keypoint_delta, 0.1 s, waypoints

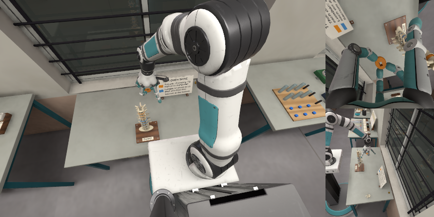R -86 642 468, -8 100 -3, -89 -8 -44, 28, tips 0 -22 132, 97 -31 142, 13 18 132, -13 18 132, -102 -33 139. Base. Camera 981, 0 88 48, 100 0 0

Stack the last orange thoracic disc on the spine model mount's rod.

R482442440488499492514502505t500504498i504498497m498498498r503498498l499500499 B500500500
